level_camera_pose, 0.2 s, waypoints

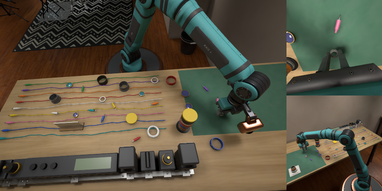R 357 632 278, 0 100 1, 98 0 18, 26. Base. Camera 1432, -4 85 52, 100 5 0
R589658319500600501598500518026 B500500500

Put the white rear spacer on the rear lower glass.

R598653332500600501593500536022
